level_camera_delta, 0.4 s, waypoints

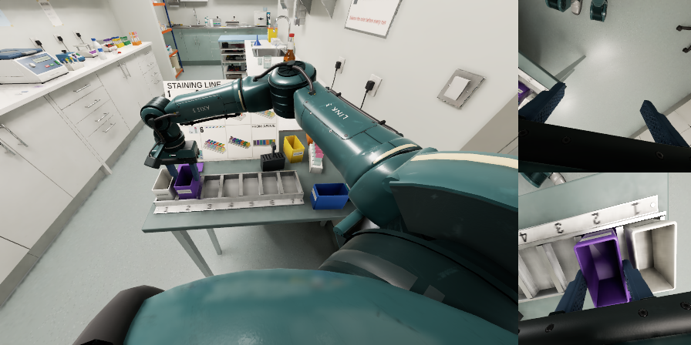R -228 392 377, 0 100 -1, -100 0 -8, 49. L -371 186 47, 0 100 0, -82 0 -57, 110. Base. Head -34 45. Camera 468, 0 70 71, 100 0 0

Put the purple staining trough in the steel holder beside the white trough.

R500509500500500500494 L500500500
